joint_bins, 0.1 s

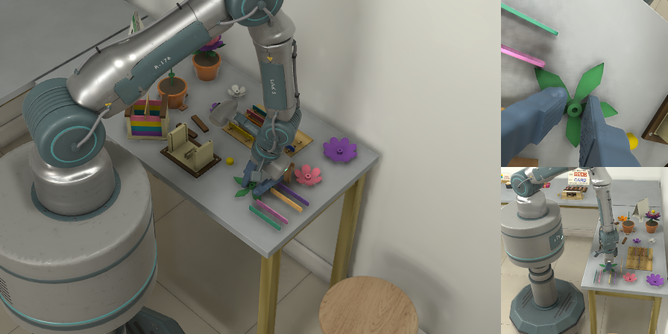R joints 9 57 115 43 23 -73, 455 4 662, -11 29 -95, -36 88 31, 20. Torso joints 151. Camera -303 -1030 2058, 41 56 -72, 82 -57 3

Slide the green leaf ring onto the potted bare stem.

128 128 128 128 128 128 56 128
